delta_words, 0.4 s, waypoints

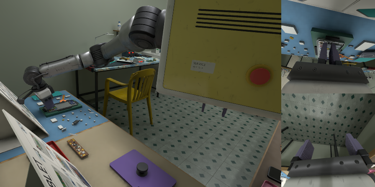R 434 402 844, 0 100 0, 92 0 -40, 94. L -431 419 799, 22 95 22, -71 0 70, 10. Base. Camera 1310, 3 37 93, 100 -9 0

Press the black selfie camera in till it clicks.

R right 0 L right 2 down 3 away 1 tipnear 9 tipleft 10 close 10 B500500500
